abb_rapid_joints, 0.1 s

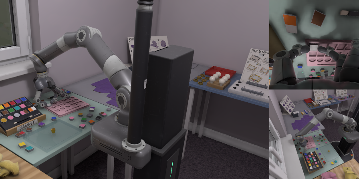R joints 16 55 21 71 -44 80 81, 692 -61 19, -17 -4 -98, -10 -99 6, 23, tips 0 -25 158, 30 120 161, 0 22 160, -30 120 161. Torso joints 656. Base. Camera -504 877 756, 50 -78 -39, -83 -56 7
MoveAbsJ [16.0,55.4,20.7,70.7,-44.1,80.1,80.8], vmax, fine, tool0;
g_MoveTo 23.5;
Set_thumb [0.0,-25.2,157.8];
Set_index [30.3,120.4,160.7];
Set_middle [0.0,21.6,160.1];
Set_ring [-30.3,120.4,160.7];
Set_torso [656.4];
Set_base [0.0,0.0,0.0];

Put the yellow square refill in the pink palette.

Set_thumb [0.0,-24.2,157.8];
Set_index [30.3,124.4,157.7];
Set_middle [0.0,21.8,160.0];
Set_ring [-30.3,124.4,157.7];
Set_base [-0.1,0.0,0.0];
